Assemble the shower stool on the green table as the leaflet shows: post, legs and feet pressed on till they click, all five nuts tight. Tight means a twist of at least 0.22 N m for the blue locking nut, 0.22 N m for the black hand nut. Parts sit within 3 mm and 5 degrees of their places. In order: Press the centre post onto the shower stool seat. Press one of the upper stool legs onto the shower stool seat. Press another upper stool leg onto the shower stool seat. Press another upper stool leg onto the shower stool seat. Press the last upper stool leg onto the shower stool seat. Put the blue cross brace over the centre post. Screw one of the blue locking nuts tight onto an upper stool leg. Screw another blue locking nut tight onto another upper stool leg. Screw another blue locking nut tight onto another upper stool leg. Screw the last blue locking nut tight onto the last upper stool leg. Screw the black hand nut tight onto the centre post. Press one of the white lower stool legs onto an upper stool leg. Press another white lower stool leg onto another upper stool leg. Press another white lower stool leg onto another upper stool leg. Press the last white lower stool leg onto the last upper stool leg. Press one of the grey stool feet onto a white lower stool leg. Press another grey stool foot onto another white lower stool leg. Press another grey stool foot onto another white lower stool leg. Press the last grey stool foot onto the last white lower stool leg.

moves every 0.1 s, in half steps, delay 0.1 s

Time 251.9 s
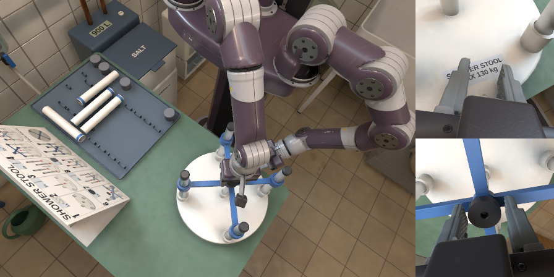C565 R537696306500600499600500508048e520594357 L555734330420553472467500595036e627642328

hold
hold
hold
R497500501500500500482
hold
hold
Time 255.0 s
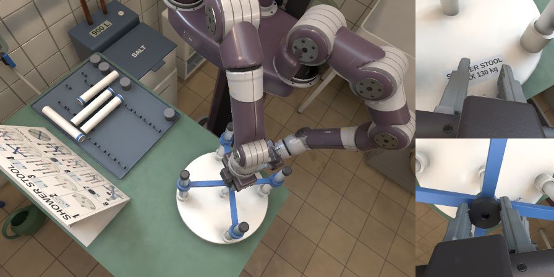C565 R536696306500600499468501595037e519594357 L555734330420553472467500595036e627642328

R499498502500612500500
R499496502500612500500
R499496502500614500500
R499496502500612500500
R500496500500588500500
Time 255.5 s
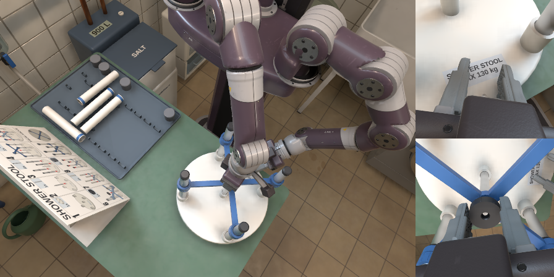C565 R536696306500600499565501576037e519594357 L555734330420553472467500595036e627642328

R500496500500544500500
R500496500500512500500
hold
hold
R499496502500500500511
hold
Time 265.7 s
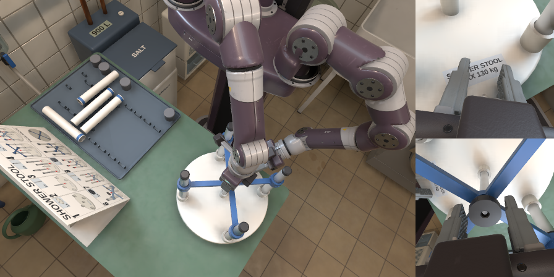C565 R536696306501600499443500418048e519594357 L555734330420553472467500595036e627642328

R499498502500388500500
R500498500500388500500
R498498499500388500500
R497500501500388500500
R497500501498388499500
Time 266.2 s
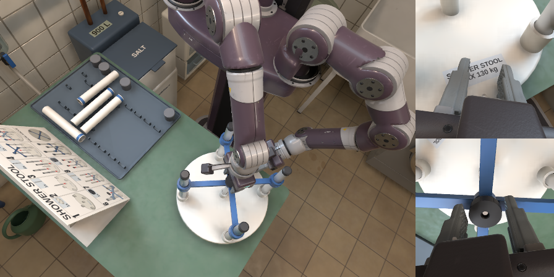C565 R536696306500600500540500408048e519594356 L555734330420553472467500595036e627642328

R499498502498388499500
R500498500500388500500
R500500500500388500500
R499500502500412500500
R497498501500456500500
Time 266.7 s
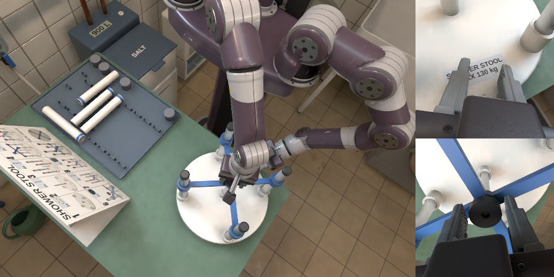C565 R536697306500600500599500488048e520594356 L555734330420553472467500595036e627642328

hold
hold
hold
R499500502500500500482
hold
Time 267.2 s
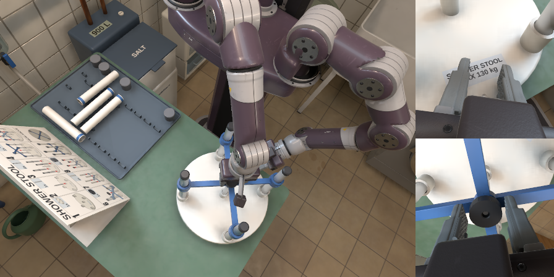C565 R536696306500600500600500507048e520594356 L555734330420553472467500595036e627642328

hold
hold
R497498501500526500500
R497498501498570499500
R497498501498600499490
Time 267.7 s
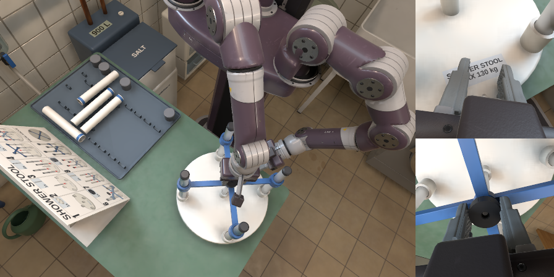C565 R536696306500600500600500494037e520594357 L555734330420553472467500595036e627642328

R497498501500610500500
R497500501500612500500
R497500501500614500500
R497500501500612500500
R497500501500612500500
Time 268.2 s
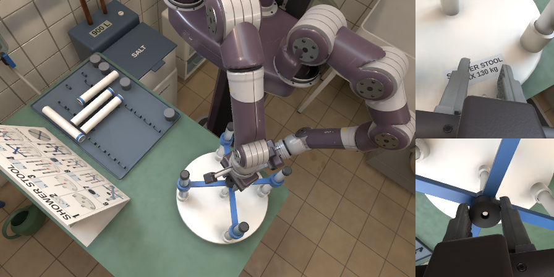C565 R536697306500600499547499412037e520594357 L555734330420553472467500595036e627642328

R497500501500612500500
R497500501500612500500
R497500501500612500500
R497500501500614500500
R497500501500612500500
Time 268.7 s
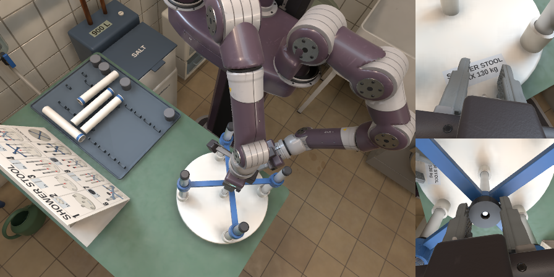C565 R536697306500600499448500414037e520594356 L555734330420553472467500595036e627642328

R497500501500612500500
R497500501500612500500
R497500501500612500500
R499500502500612500500
R499500502500612500500
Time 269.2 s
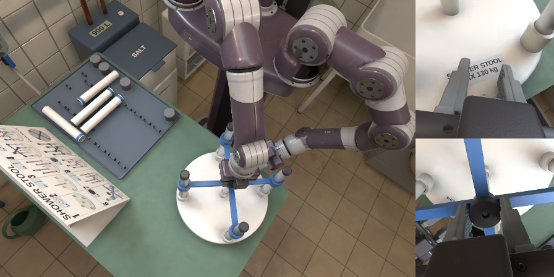C565 R536697306500600499400500501037e519594356 L555734330420553472467500595036e627642328

R499500502500612500500
R499500502500612500500
R499500502500612500500
R499500502500612500500
R499500502500612500500
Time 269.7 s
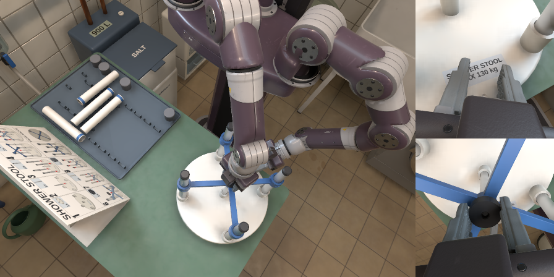C565 R536697306500600499449501586037e520594356 L555734330420553472467500595036e627642328

R499500502500614500500
R499500502500612500500
R499500502500612500500
R499500502500612500500
R499500502500612500500
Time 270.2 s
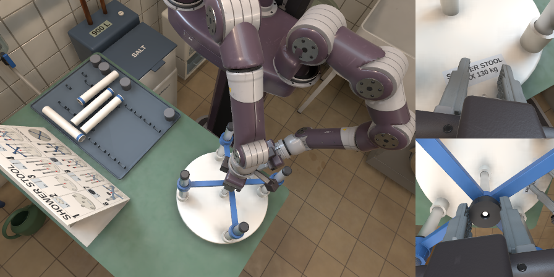C565 R536697306500600499548501588037e520594357 L555734330420553472467500595036e627642328

R499500502500588500500
R499500502500544500500
hold
hold
R499500502500500500511
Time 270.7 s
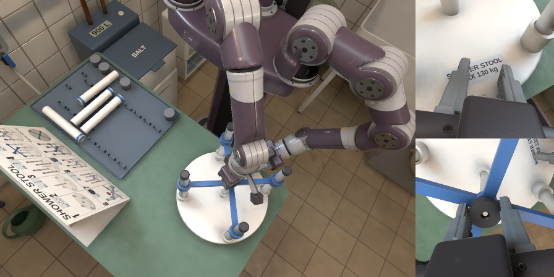C565 R536697306500600499585500553037e520594357 L555734330420553472467500595036e627642328

hold
R498498499
R498498499
R498498499500492500500
R499500502500454500500
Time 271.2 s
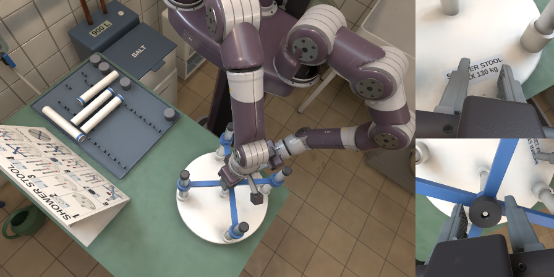C565 R536697306500600499584500554048e520594357 L555734330420553472467500595036e627642328

R499500502500414500500
R498498499500394500500
R498498499500390500500
R497500501500390500500
R499500502500388500500
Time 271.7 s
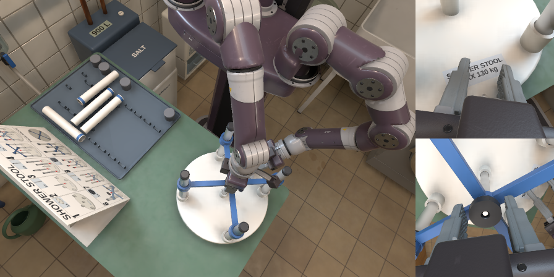C565 R536697306500600499518501598048e520594357 L555734330420553472467500595036e627642328

R499498502500388500500
R499498502502390501500
R497500501502390501500
R498500499500388500500
R498500499501390498500
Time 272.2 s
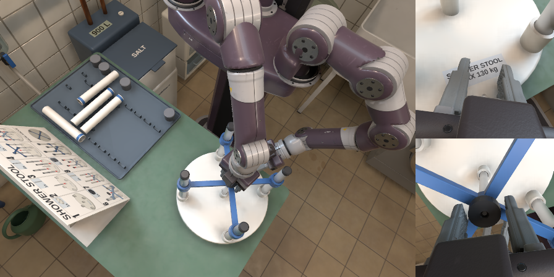C565 R536697306500600499432500574048e520594357 L555734330420553472467500595036e627642328

R499498502500390500500
R499498502500390500500
R499500502500390500500
R498500499500388500500
R498500499500396500500
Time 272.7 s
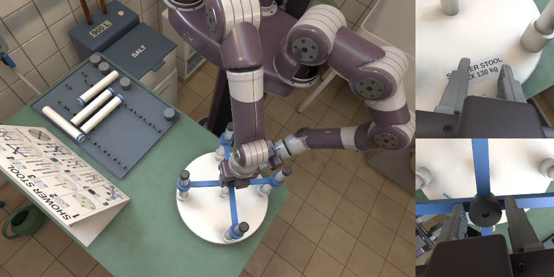C565 R536697306500600499404500471048e520594357 L555734330420553472467500595036e627642328

R497498501500436500500
R499498502500476500500
hold
hold
R497500501500502500482
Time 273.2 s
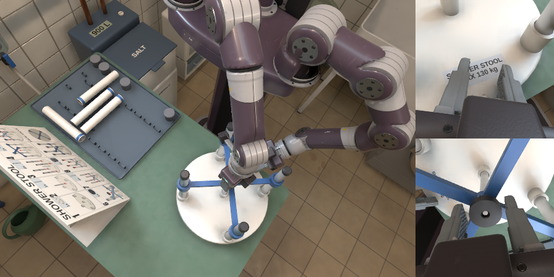C565 R536697306501600499423500436048e520594357 L555734330420553472467500595036e627642328

hold
hold
hold
R497500501500506500500
R497500501500544500490
R497500501500586500500
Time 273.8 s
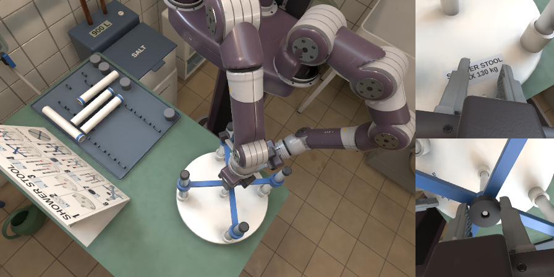C565 R536697306501600499422500438037e519594356 L555734330420553472467500595036e627642328

R497500501500608500500
R497500501500610500500
R497500501500610500500
R497500501500610500500
R497500501500612500500
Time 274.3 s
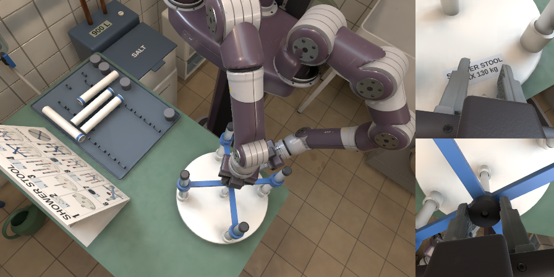C565 R536697306500600499406501534037e520594357 L555734330420553472467500595036e627642328

R497500501500612500500
R497500501500612500500
R497500501500610500500
R497500501500610500500
R497500501500612500500
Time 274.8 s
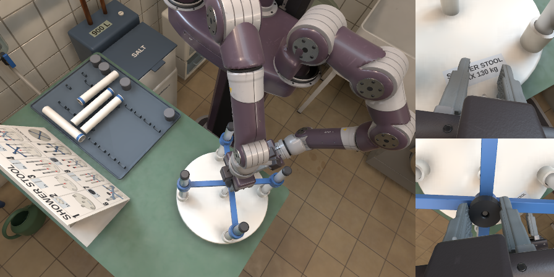C565 R536697306500600499479501598037e520594356 L555734330420553472467500595036e627642328

R497500501500612500500
R497500501500614500500
R499498502500614500500
R499498502500606500500
R500498500500568500500
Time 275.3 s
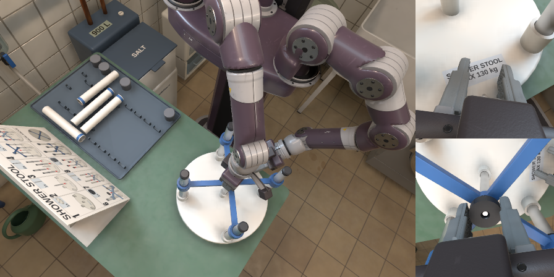C565 R536697306500600499571500570037e520594356 L555734330420553472467500595036e627642328

R500498500500530500500
hold
hold
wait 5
R500498500500502500513
hold
